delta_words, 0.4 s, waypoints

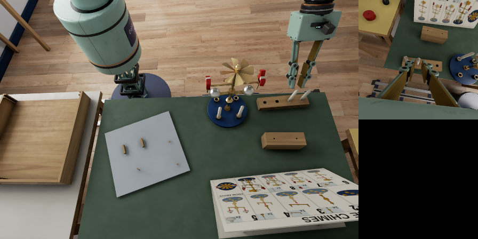R 389 682 452, 1 87 -50, -100 -1 -3, 24. Camera 1602, -9 91 41, 100 10 0

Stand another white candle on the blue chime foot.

R down 32 near 20 tipaway 0
